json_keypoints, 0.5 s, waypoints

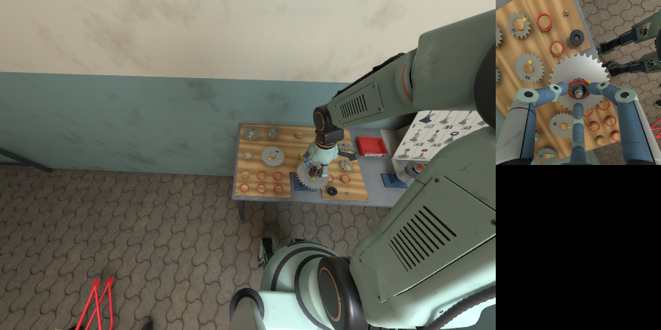R 327 -40 951, -7 -20 -98, -58 80 -12, 35, tips 0 -27 146, 21 12 146, -22 13 146. Base. Camera 36 212 1509, 46 2 -89, 4 -100 0
{"arm": {"points": [335.4, -16.4, 1068.1, 343.1, -62.5, 954.2, 310.8, -18.3, 947.4], "thumb": [0.0, -26.6, 146.4], "index": [21.4, 12.2, 146.0], "middle": [-22.1, 12.6, 146.1]}, "base": [0.0, 0.0, 0.000]}

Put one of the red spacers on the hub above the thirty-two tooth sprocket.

{"arm": {"points": [334.5, -4.5, 1068.1, 347.0, -55.8, 956.5, 307.4, -14.5, 948.1], "thumb": [0.0, -27.1, 146.2], "index": [23.3, 13.5, 146.8], "middle": [-23.3, 13.0, 146.5]}}
